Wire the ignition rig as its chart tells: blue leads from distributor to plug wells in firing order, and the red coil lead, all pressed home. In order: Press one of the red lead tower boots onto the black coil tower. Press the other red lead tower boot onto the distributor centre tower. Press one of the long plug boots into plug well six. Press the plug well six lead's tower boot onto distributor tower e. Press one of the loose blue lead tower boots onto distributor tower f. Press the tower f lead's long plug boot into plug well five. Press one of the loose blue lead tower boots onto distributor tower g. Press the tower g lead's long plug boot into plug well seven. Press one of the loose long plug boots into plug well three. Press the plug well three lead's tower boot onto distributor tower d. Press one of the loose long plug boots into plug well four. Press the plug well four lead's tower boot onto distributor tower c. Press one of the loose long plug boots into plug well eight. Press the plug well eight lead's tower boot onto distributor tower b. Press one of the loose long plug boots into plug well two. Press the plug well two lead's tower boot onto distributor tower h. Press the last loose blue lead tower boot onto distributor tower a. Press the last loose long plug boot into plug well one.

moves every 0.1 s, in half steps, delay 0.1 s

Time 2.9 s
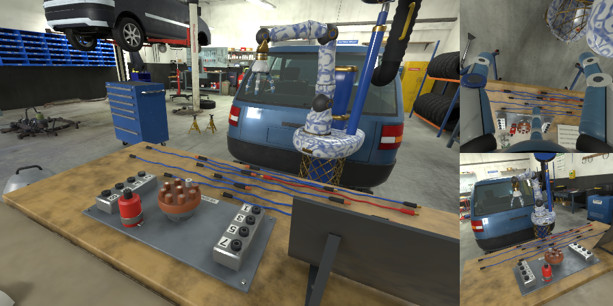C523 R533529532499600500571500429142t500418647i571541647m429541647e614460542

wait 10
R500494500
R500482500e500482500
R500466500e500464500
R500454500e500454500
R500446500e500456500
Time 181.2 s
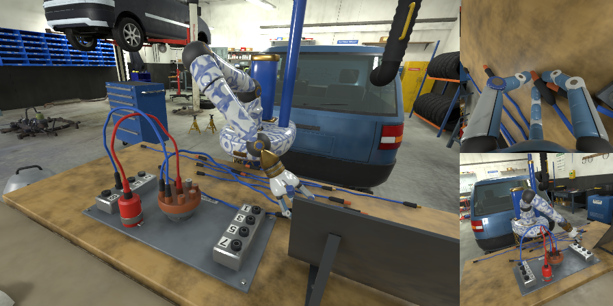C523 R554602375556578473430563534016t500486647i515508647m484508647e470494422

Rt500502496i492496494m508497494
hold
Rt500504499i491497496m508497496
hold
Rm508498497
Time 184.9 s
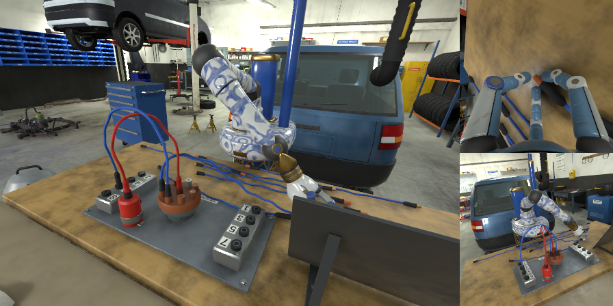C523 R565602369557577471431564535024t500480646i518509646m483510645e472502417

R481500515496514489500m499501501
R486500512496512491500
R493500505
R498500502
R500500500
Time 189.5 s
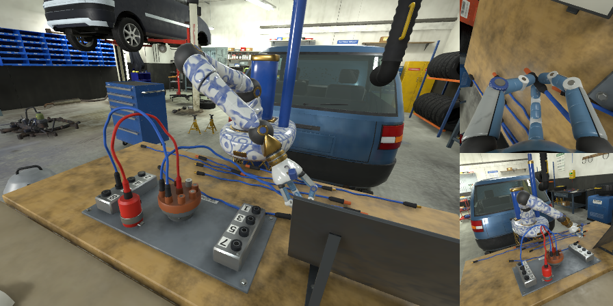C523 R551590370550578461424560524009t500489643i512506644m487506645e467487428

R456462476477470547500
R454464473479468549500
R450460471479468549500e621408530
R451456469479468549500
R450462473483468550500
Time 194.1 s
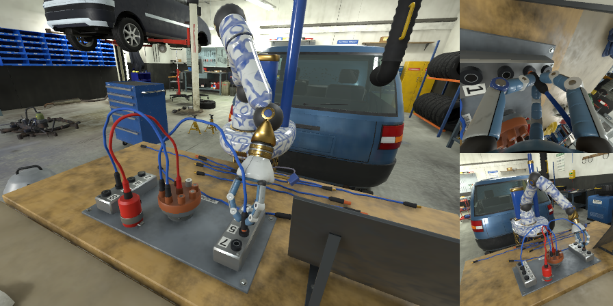C523 R507583347479587455439452437012t500489644i513507645m487508645e494470425

Rt499501499
Rt499501500
R498506500i491497496m510497495
R500502500t500501500i499500500m500500501
R500498500t500499500i500501500m500501500
R498494500i499500500m501500500
R494490497
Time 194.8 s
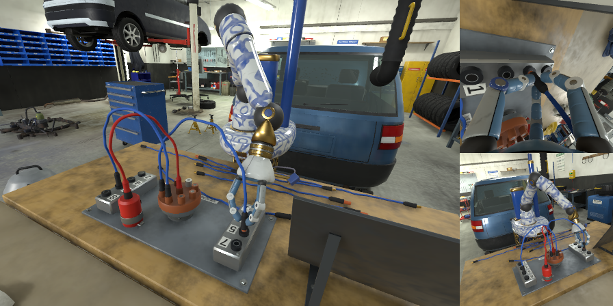C523 R507582347479587455439452436015t500488644i515508646m485509646e494469426

R494484497
R494486499t500502499
R496490499t500504499i498500499m501499499
Rt500504498
Rt500505497i497500498
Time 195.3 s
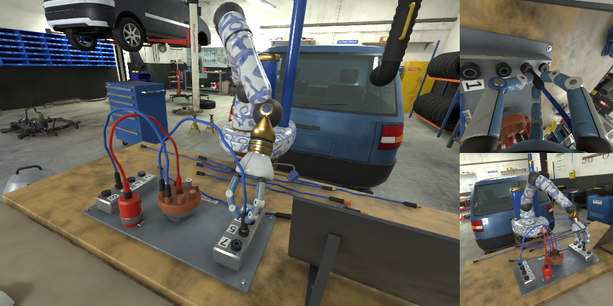C523 R506580346479587456439453436016t500486645i515508645m486508645e494468427

Rt500506497
Rt500507497i489495494m510495495
Rt500516492i477488486m521488486
Rt500523486i469483477m529483477
Rm528484478
Ri471486478m528485478
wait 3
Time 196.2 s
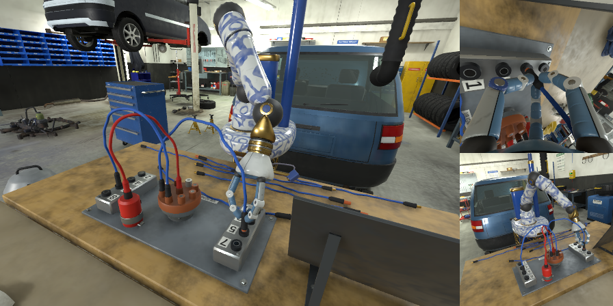C523 R506580346479587456439453436011t500487644i513506645m488506644e494468427

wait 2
R500504502497502504500
R502512502497502508500
R502518502497500506500
R500524500499500504500
R498528500
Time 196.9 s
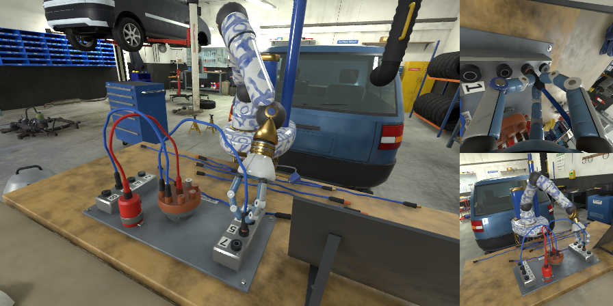C523 R507581346475585454441449438011t500490643i513508645m488508644e496469425

R498530500
R498524500
hold
R496520499502500500500
hold
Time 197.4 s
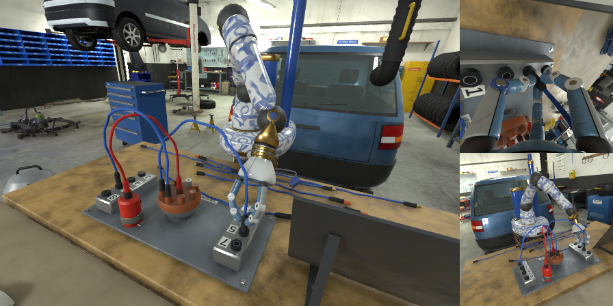C523 R507583347475585453441448438011t500491642i513509645m489510644e497470424

hold
R498516500t500513492i477486484m522485485
R498512500t500505498i491495496m508494496
R498508500t500499500i500500501m500500501
R500504500t500499500i501500500m499500500
R500500500t500498500i501500500m499500500
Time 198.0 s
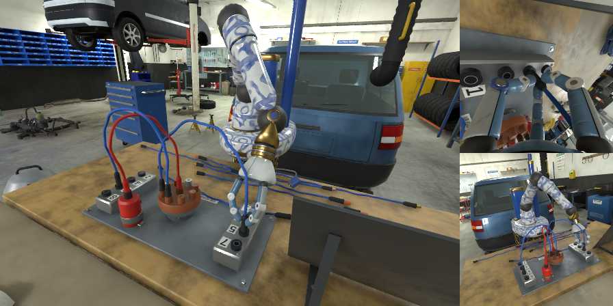C523 R507583347475585454441448438014t500490643i515510646m487511645e497470424

R500498500t500498500i500501499m499500499
R500498500t500498500
hold
R505496505
R512492512
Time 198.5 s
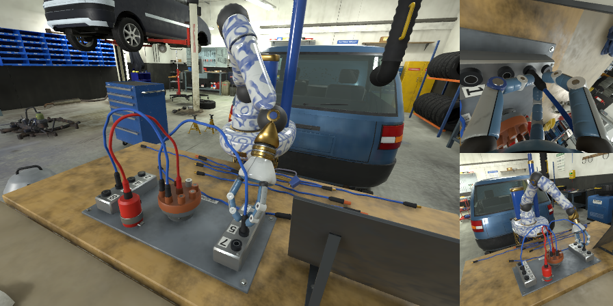C523 R507583347475585454441449438018t500488642i516511645m486511645e497469425

R522484524
R528476534
R532468536t500498501
R530466534t500495502i501500501m498500501
R522470524t500493503i502500501m497500502
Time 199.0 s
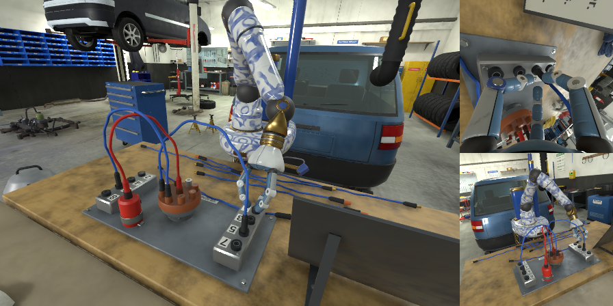C523 R514576355475585454441448438019t500485643i516511645m485511645e501462430

R514478515t500494503i503500501m497500502
R507488507t500496502m497500501
hold
R500500500
Rt500499500
B499500500
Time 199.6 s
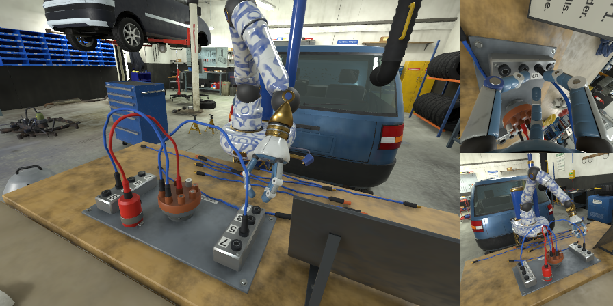C523 R516573357475585454441449438027t500479646i519511646m481511646e502460433

B490500500
B475500500
B462500500
B458500500
B464500500
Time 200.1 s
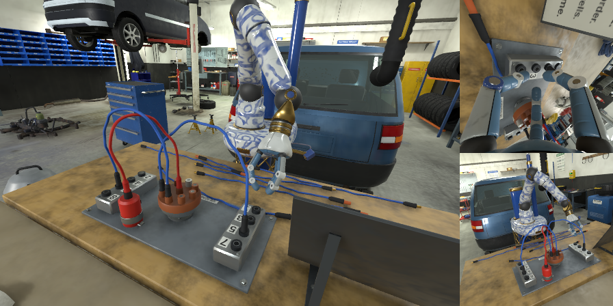C523 R522573370475585454441449438027t500478646i519511646m481511646e508460446

B477500500
hold
hold
hold
hold
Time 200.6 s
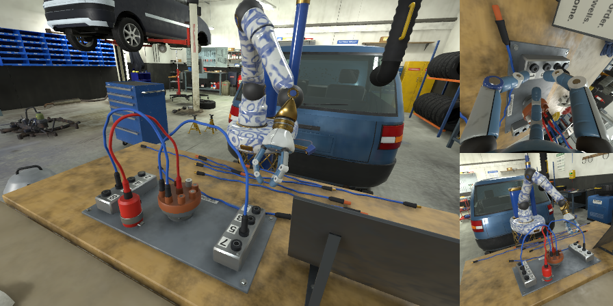C523 R524573375475585454441449438027t500478646i519511646m481511646e510460451

hold
hold
hold
R500498498500498500500
R503498494498492502500
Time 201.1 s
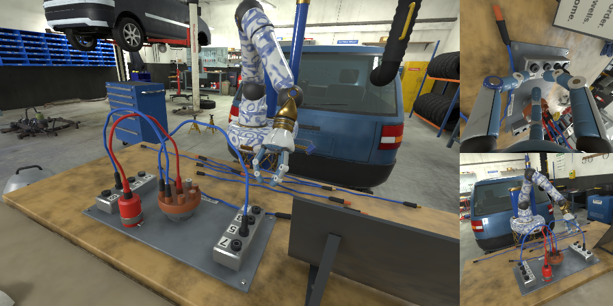C523 R524573375475585454441449437027t500478646i519511646m481511646e510460451

R504496489493484503500
R509492483491476504500
R513492482491468506500e509494506
R519492483492460511500e511492506
R527494487492452511500e511492508
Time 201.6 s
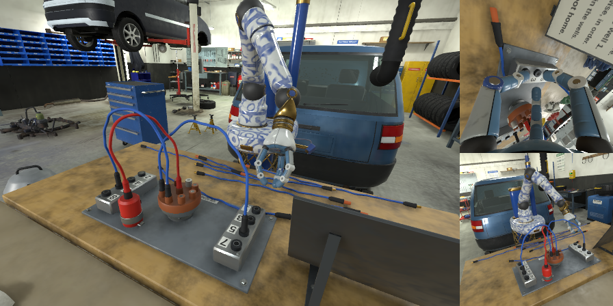C523 R528571370483581443461442429028t500478646i519511646m481511646e511459452

R531496495494444511500e508490510
R535502510498436514500e508490512
R536510525503432517500e508490512
R533518544509428520500e510490514
R523526563514426523500e510488514
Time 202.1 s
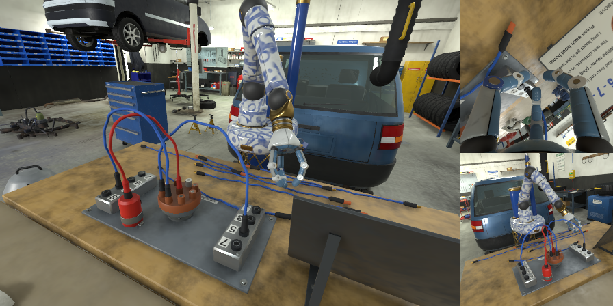C523 R538573373508580441515440421028t500478646i519511646m481511646e514456455

R506534582521426528500
R487538597527426531500
R465538605532428536500e509488516
R442534609535432541500
R417528609539436546500e514490515
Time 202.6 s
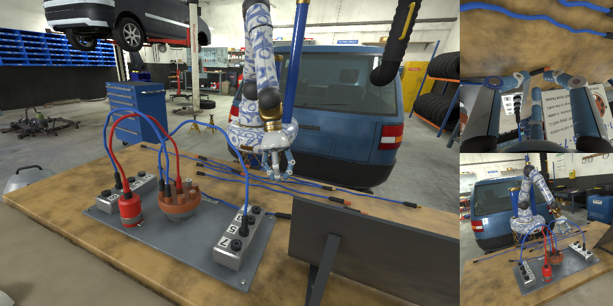C523 R533582400512595471577472442028t500478646i519511646m481511646e517453459

R402516602539442546500e510490514
R387508596540450550500e510494510
R376502591543468554500e516500499
R363492585544490561500e524510482
R359478572539506568500e528516470
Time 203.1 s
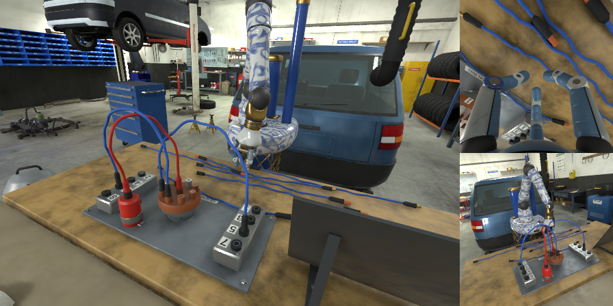C523 R502585427474596508593527474028t500478646i519511646m481511646e519452460

R366462553530510570500e528520467
R386450534521508567500
R409448518512506557500
R435454509506504544500
R459468503503500531500
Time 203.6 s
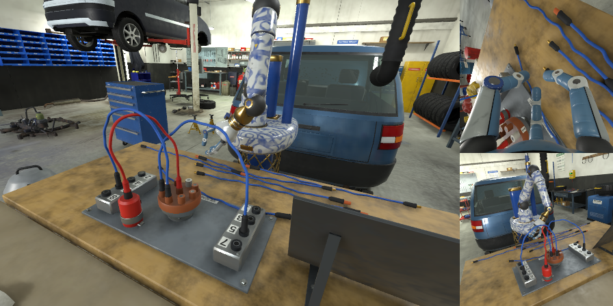C523 R473572437432569527565573478028t500478646i519511646m481511646e525455455

R482484501501500518500
hold
hold
R500500500
hold
R500506500
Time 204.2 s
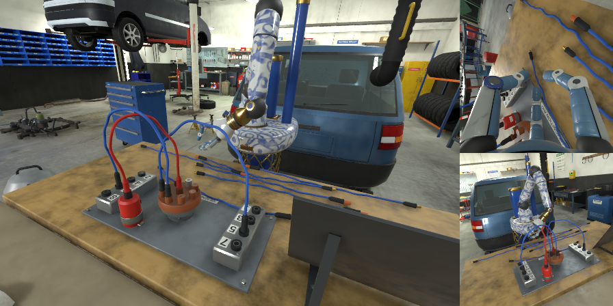C523 R471570437427563527559578478028t500478646i519511646m481511646e526456454

R500516500
R500530500
R500548500
R500562498
R500572498
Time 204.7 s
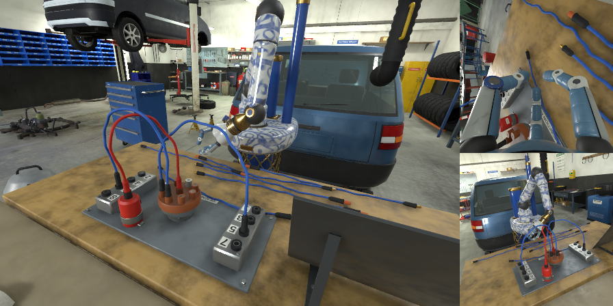C523 R471578438427563527559578478028t500478646i519511646m481511646e527464445

R500572500
R500562500500498498500
R500544498
R502528500
R500514500
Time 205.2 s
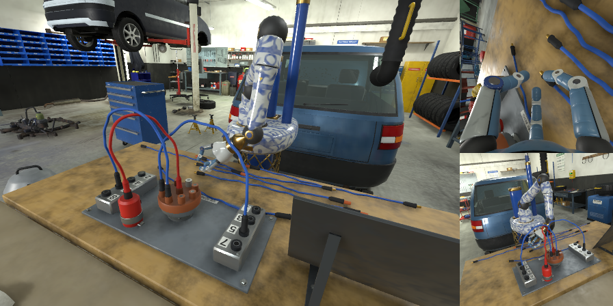C523 R471594438427563527559578479028t500478646i519511646m481511646e528476435

R500506500
hold
hold
R500498500
hold
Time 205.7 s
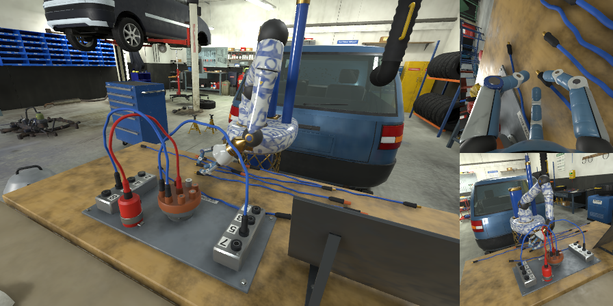C523 R471595438427563527559578479028t500478646i519511646m481511646e528476435

hold
R500502500498498500500
R498504500498496498500
R496508499499494496500
R496508499499492496500
R498510500498492498500
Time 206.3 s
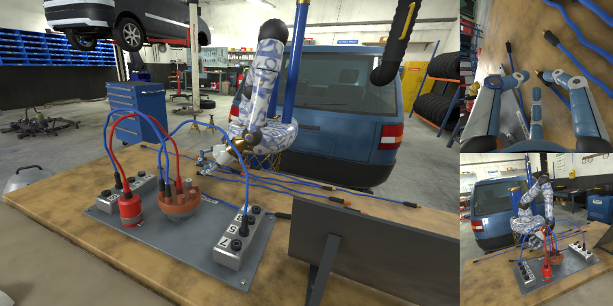C523 R470597437428565524561576480028t500478646i519511646m481511646e529476435

R498510500498494498500
R498510500500496498500
R498510502
R498510500
R498510500
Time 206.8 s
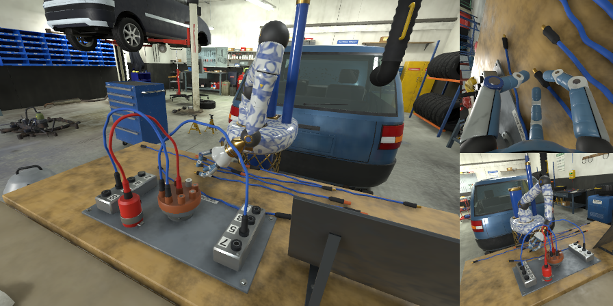C523 R470599437428566521563575482028t500478646i519511646m481511646e529478433

R500510500
R500510500
R500510500
R498510502
R500498500
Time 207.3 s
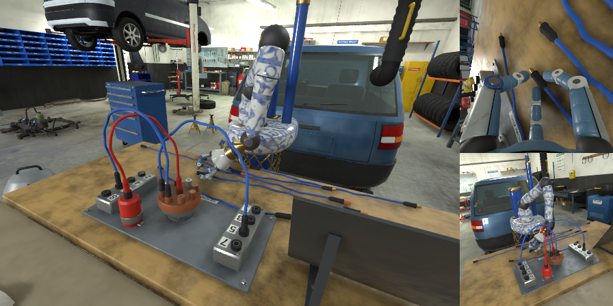C523 R470602437427566521563575482026t500478646i519509646m481509646e530481432

Ri501503501
R500498502m500502501
hold
hold
hold
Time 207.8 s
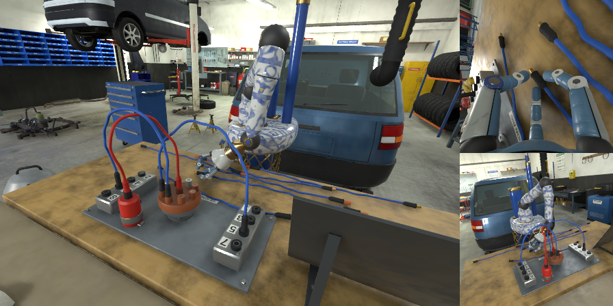C523 R470601437428566521563575482027t500478646i519510646m481511647e529480432

R496500499t500503500i498499501m503499500
R492502499t500508500i493496501m508496500
R492508499t500505500i496498500m503498499
R496514499t500505498i493497497m507496497
Rt500508496i488495494m512494494
Rt500512494i483494491m518493491
